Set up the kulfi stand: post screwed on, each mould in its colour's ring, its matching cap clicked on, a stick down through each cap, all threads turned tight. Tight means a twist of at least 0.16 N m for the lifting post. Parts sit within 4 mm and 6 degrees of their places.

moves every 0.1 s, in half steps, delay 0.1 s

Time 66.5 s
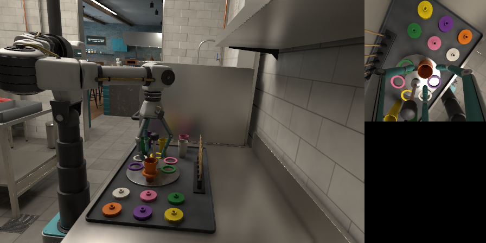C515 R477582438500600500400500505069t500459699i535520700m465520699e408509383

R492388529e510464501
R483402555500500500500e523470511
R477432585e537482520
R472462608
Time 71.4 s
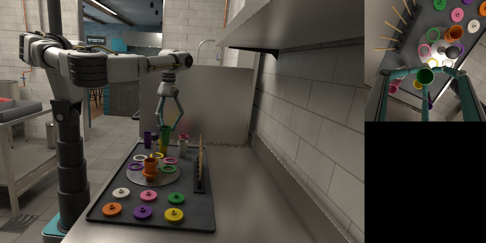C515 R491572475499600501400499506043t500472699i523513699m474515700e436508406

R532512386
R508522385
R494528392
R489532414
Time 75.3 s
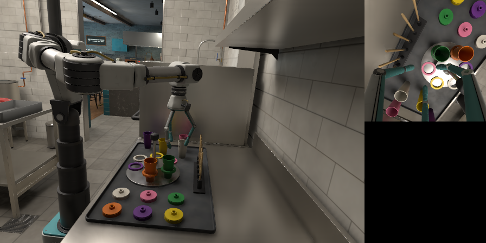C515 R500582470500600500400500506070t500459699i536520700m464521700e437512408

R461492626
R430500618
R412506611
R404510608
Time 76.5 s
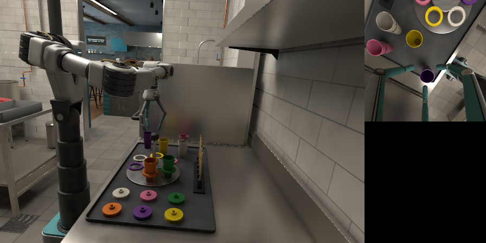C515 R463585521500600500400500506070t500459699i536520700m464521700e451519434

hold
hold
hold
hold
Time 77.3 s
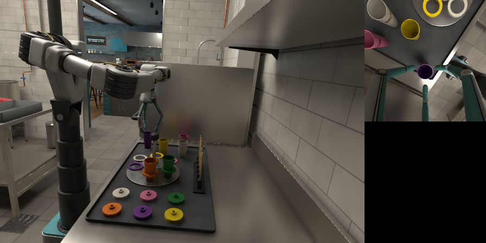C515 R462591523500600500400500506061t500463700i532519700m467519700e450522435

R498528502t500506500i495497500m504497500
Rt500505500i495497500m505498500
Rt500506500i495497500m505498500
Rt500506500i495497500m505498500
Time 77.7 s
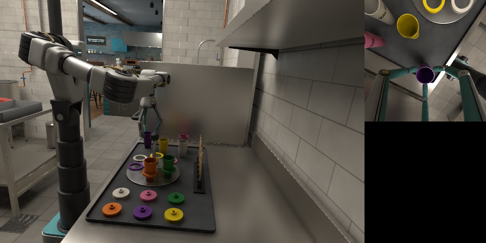C515 R462595523500600500400500506047t500471700i526515700m473516700e450524435

Rt500506500i495497500m505497500
Rt500503499i496498499m503498499
Rt500506498i492495497m508495498
hold
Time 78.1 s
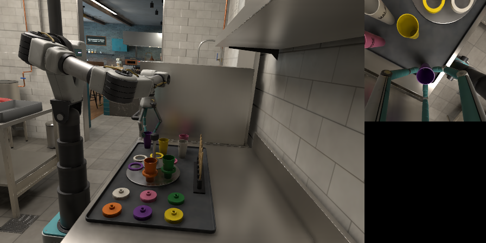C515 R462595523500600500400500506044t500473700i524514700m475515700e450524435

R498490502
R498478502
R497468488
R496464464
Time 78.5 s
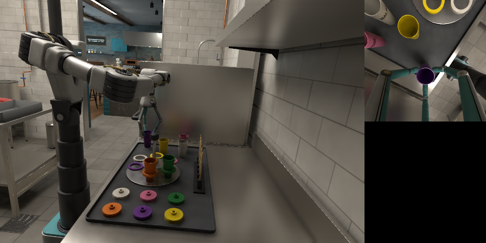C515 R462592523500600500400500506043t500473699i524514699m475515700e450523435

R492462432
R489456404
R488452387
R487450381
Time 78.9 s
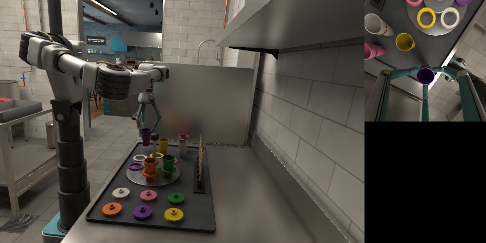C515 R460586509500600501400500506043t500473699i524514699m475515700e445519421

R487450379
R487450379
R487448379
R487448379
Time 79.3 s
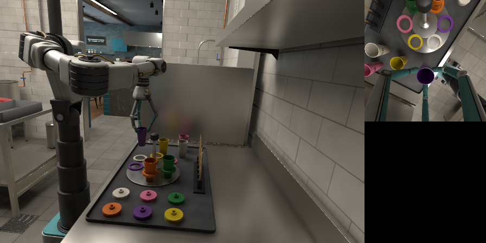C515 R459578488501600501400500506043t500473699i524514699m475515700e433513403

R487450379
R487450379e401462415
R495460376e395464420
R507474375
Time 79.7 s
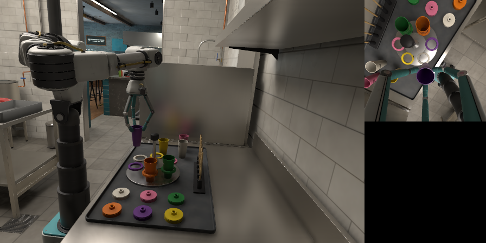C515 R457570466500600501400500506043t500473699i524514699m475515700e417507388

R518504389
R521538415
R517562447
R511566473
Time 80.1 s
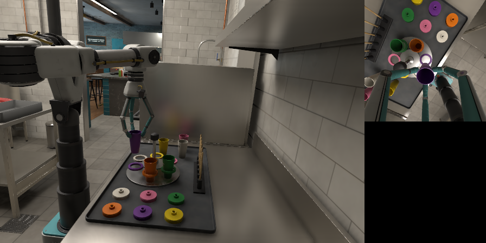C515 R460574450500600501400500506043t500473699i524514699m475515700e405507381

R504550492
R500528498
R498510502
hold
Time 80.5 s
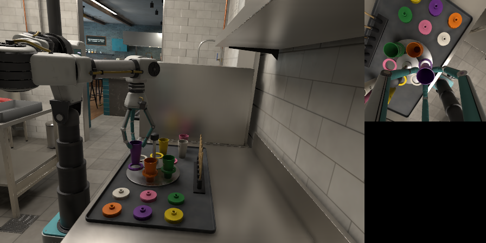C515 R461581449500600500400500506043t500473699i524514699m475515700e404509381

hold
hold
R498514502
R500530502
R500546502
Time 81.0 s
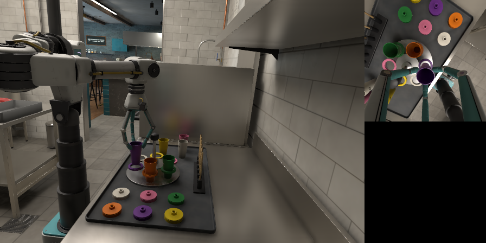C515 R461583449500600500400500506043t500473699i524514699m475515700e404510381

R500550502
R498546502
R496534502
R496522502
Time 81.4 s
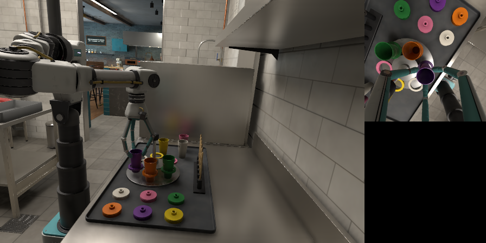C515 R461591449500600500400500506043t500473699i524514699m475515700e404513382

R498514502
hold
hold
hold
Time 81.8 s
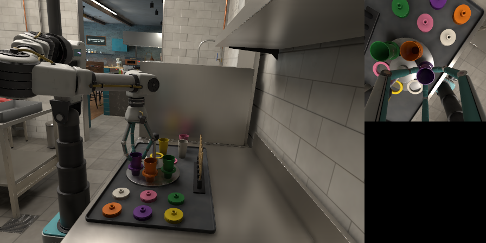C515 R461593448500600500400500506043t500473699i524514699m475515700e404513382

Rm508496498
hold
hold
R498498502500498500500t500503499i497498499m504498499
R498498502500496500500t500499500i499500500m499500500
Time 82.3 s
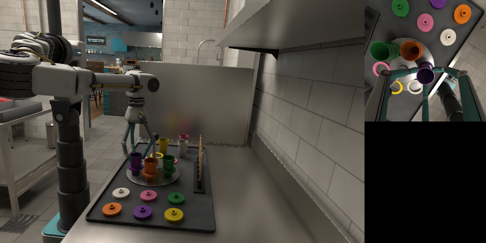C515 R461593449500600500400500505043t500473699i524514699m475515700e404513382

Ri501500500
R498496502t500498500i501501500m498501500
R498490502t500498500i502501500m498501500
R498482502t500497500i502501500m498501500
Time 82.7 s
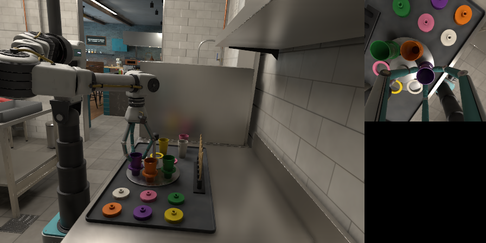C515 R461593448500600500400500504048t500471699i526515700m473516700e403513382

R498468502t500492500i507504500m494504500
R498452502t500489500i509505500m491505500
R498434504500502500500m494503500
R498420504e500468496
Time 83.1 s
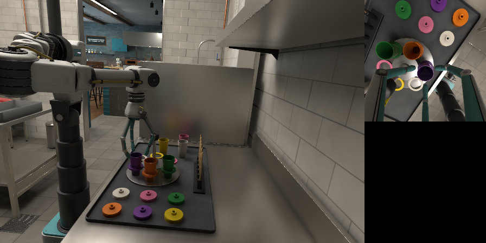C515 R461586448500600500400500504068t500460699i534520700m465521700e403511381

R498398504498502500500
R500380506
R509378522
R522392543
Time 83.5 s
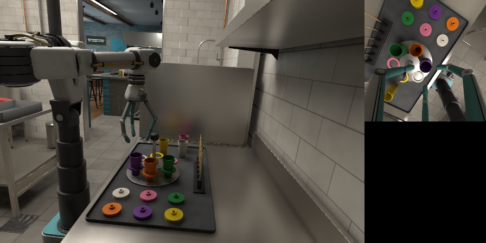C515 R462568449500600500400500505069t500459699i535521700m465520700e406505382

R544440572
R559486595
R568522608
R570536612
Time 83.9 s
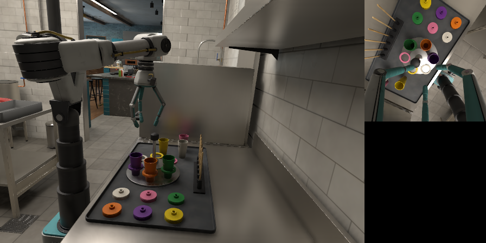C515 R471562463500600500400500505069t500459699i535521700m465520700e422504392

R570542612
R568542612
R570542612e577518592
R570542612e571514594
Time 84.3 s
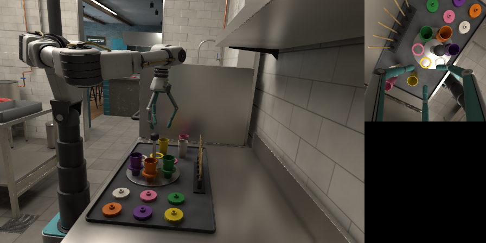C515 R483570481499600499400499505069t500459699i535521700m465520700e437508407

R570542612
R570542612
R570542612
R568542612
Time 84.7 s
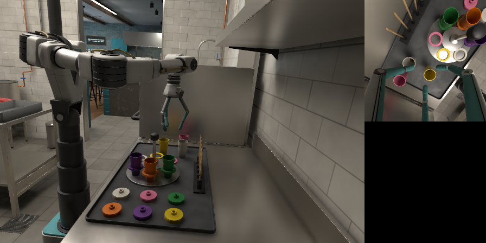C515 R495577500499600499400499505069t500459699i535521700m465520700e449510426

R564540605
R557536595
R548528577
R535520560
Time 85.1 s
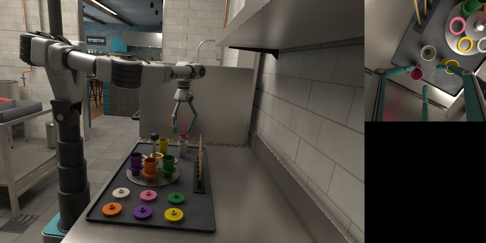C515 R506584516499600499400499505069t500459699i535521700m465520700e455513444

R520512537
R509504518
hold
hold
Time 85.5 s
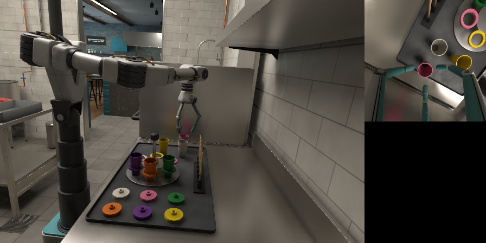C515 R509586521500600500400500505069t500459699i535521700m465520700e456513449

hold
hold
R498522502t500505500i496497500m505497500
R498546502
R496556502t500505500i496497500m505497500
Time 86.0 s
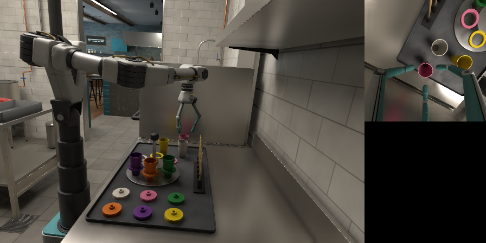C515 R509587521500600500400500505063t500462700i533519700m467519700e456515449

R498546502t500505500i495498500m505497500
R496528502t500505500i495498500m505497500
Rt500505500i495497500m505497500
Rt500505500i496497500m505497500
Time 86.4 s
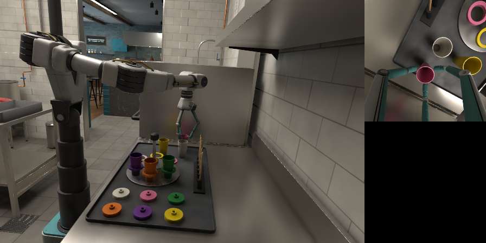C515 R509595521500600500400500505050t500469700i527516700m474515700e455518450

Rt500505500i496497500m505497500
Rt500501499i498499499m502499499
Rt500505499i492496498m507496498
Rm508495498
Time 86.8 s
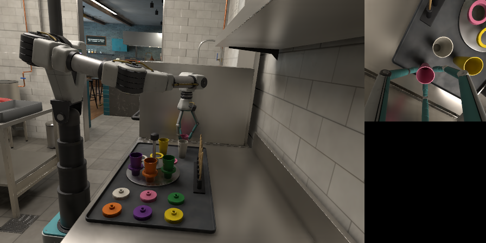C515 R509595521500600500400500505045t500471699i525515700m476514700e455518449

Rm507496498
R498490502t500505499m507496498
R498478502
R498458502
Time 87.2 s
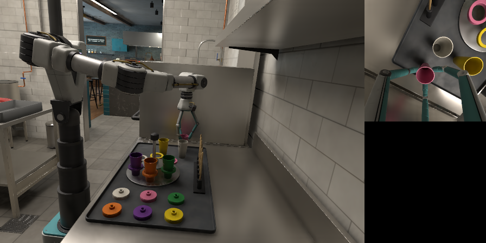C515 R509595521500600500400500505043t500472700i525514699m476514700e455517449

R498436502
R496414496
R493392488
R488390465
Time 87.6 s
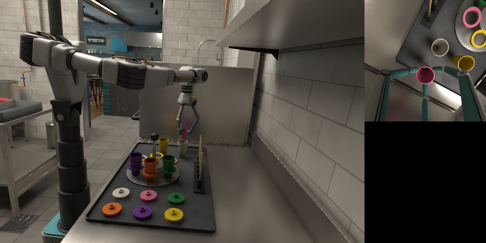C515 R509584520500600500400500505043t500472699i525514699m476514700e456511448

R480404435
R473428405
R468446386
R465470376
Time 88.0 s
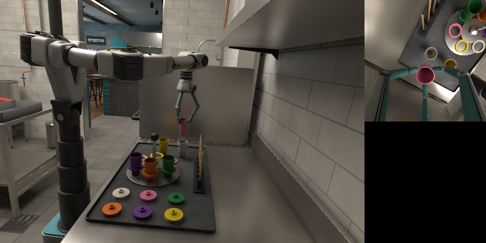C515 R506569509501600500400501505043t500472699i525514699m476514700e453505434

R463494374500500502500
R465518378
R468542384
R470554391
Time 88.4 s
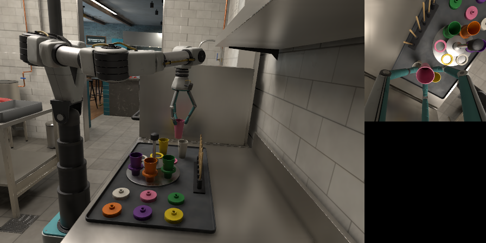C515 R500568487500600500400500505043t500472699i525514699m476514700e444507416

R471558401
R473552417
R478542433
R485528455
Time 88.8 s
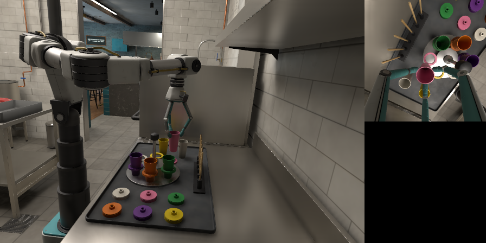C515 R496578470500600500400500505043t500472699i525514699m476514700e435511405

hold
R496504492
hold
Ri494495498
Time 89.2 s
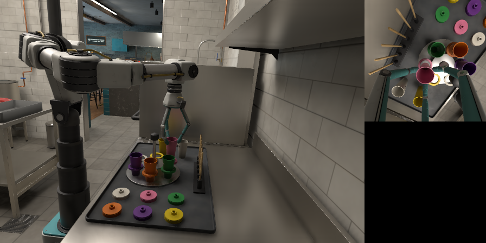C515 R495581466500600500400500505043t500472699i525514699m476514700e433511403

hold
R498500502
R498512504
R498528504
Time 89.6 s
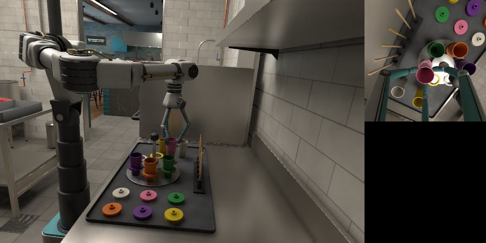C515 R495581466500600500400500505043t500472700i525514699m477514699e433512403

R498544504
R498550502
R498546502i493497498
R498536502
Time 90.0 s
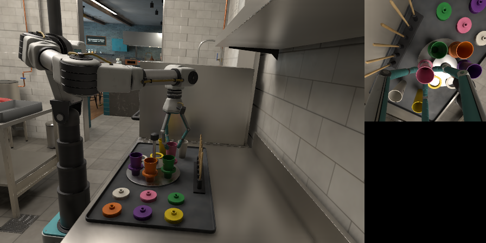C515 R495589466499600500400499505043t500472700i525514699m477514699e432515403

R498522502
R498512502
R498506502
hold
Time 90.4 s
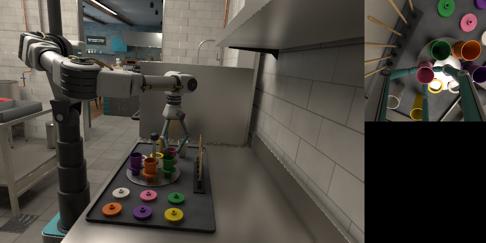C515 R495593466500600500400500505043t500472699i525514699m477514699e432516403

hold
hold
R498498502500498500500t500504499i495497499m505497499
R498498502500496500500t500501500i498499500m502499500
Rt500499500i501500500m499500500
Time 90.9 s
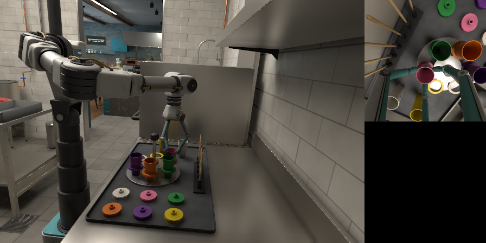C515 R495593466500600500400500504044t500472699i525514699m476514700e432517403

R498496502t500498500i501501500m499501500
R498490502t500498500i502501500m498501500
R498482502t500498500i502501500m498501500
R498466502t500495500i505503500m494503500
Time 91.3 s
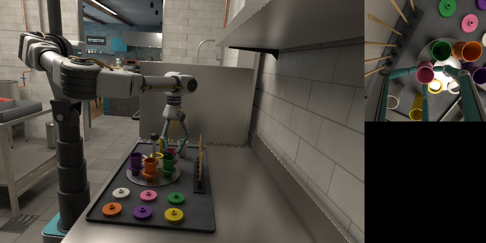C515 R495592466500600500400500503049t500469700i527516699m474515700e432516403

R498456506t500490500i509505500m490506500
R505456524500502500500i507504500
R515462545500504498500
R524466571
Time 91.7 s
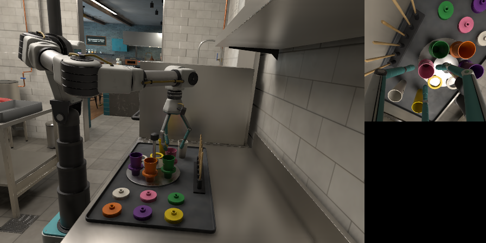C515 R496586469500600500400500504069t500459700i535520699m465521700e434514405

R533470590
R538478602
R538490606
R536504600
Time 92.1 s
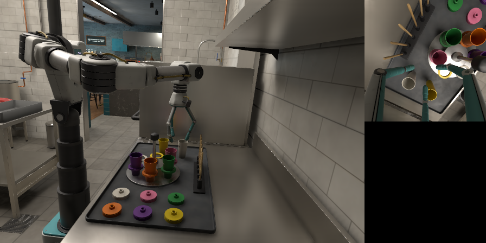C515 R502582484500600500400500505069t500459700i535520699m464521700e444513417

R531514590
R526518575
R519516557
R510510536
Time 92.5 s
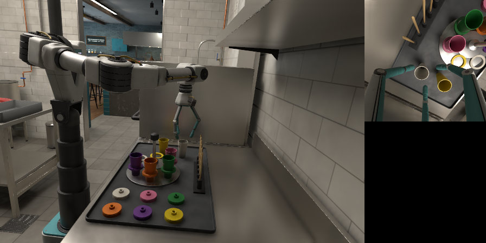C515 R507585498500600500400500505069t500459700i535520699m464521700e450514429

hold
hold
hold
hold
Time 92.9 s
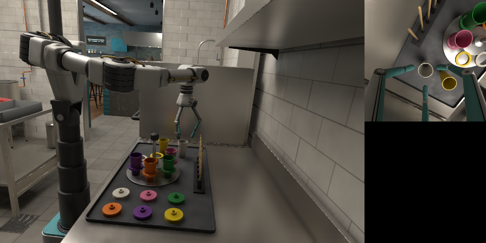C515 R508586500500600500400500505069t500459700i535520699m464521700e451514431

hold
R498522500t500505500i496498500m504497500
R498544500
R498554500t500505500i496498500m505497500
R498544502t500505500i496498500m505497500
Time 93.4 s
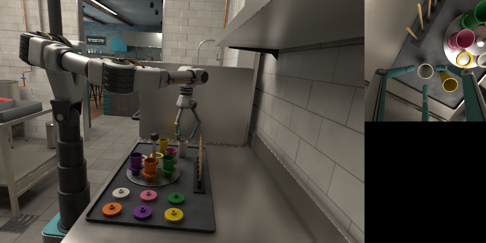C515 R508590499500600500400500505061t500464700i532519699m468518700e450517431

R496528502t500505500i496498500m505497500
Rt500505500i496498500m505497500
Rt500505500i496497500m505497500
Rt500505500i496497500m505497500
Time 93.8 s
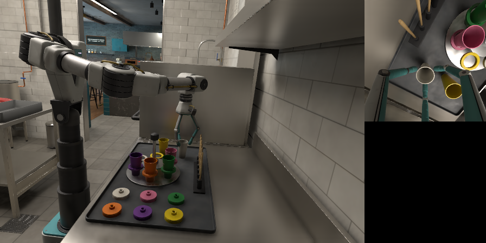C515 R508595499500600500400500505048t500470700i528516699m474515700e450519431

Rt500505500i496497500m505497500
Rt500503499i497498499m504498498
Rt500506498i493496498m508495497
hold
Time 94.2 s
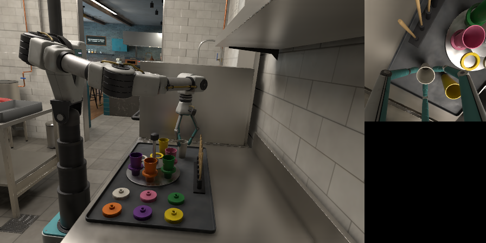C515 R508595499500600500400500505044t500473699i526515699m476514699e450519431

R498490502i493496498
R498478502t500505499
R492460498
R481446491
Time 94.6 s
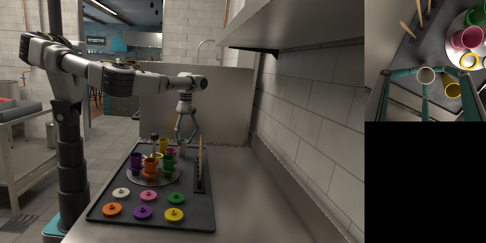C515 R508592499501600500400501505043t500473699i525515699m476514699e450518431

R461438476
R438434461500500502500
R421432448
R411432441
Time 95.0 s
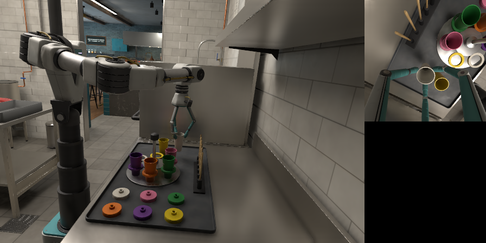C515 R499582493501600500400501505043t500473699i525515699m476514699e446513421

R402444437
R400458435
R396480434
R396504434
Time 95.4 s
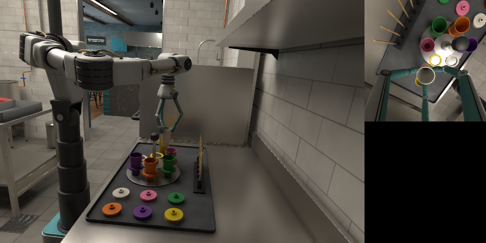C515 R483574482501600501400501505043t500473699i525515699m476514699e436511407

R400520435
R407528441e424506430
R421526450e431500440
R436522461
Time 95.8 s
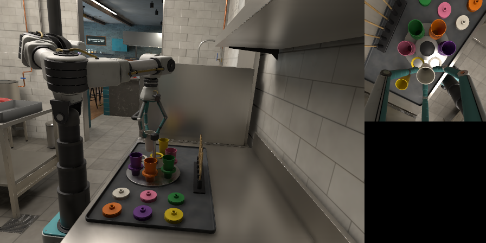C515 R467579471500600500400500505043t500473699i525515699m476514699e424512394

R455514474
R475508487
hold
hold
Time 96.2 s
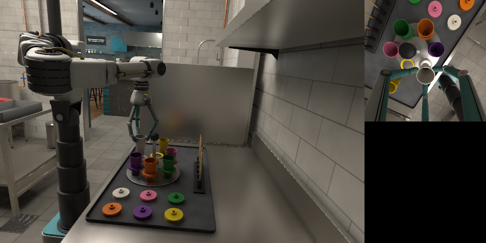C515 R462581468500600500400500505043t500473699i525515699m476514699e419512391

hold
hold
R498512502
R500530502
R500546502
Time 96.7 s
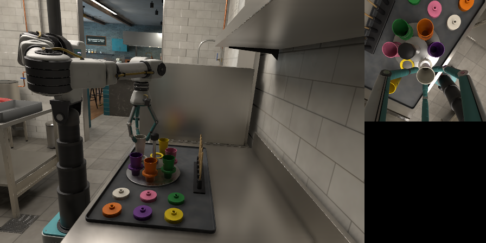C515 R462582468500600500400500505043t500473699i525515699m476514699e419513391

R500552502
R498546502
R498536502
R498522502
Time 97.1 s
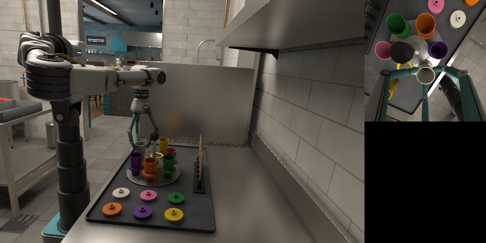C515 R462591468499600500400499505043t500473699i525515699m476514699e418516391

R498512502
R498506502
hold
Ri493497498
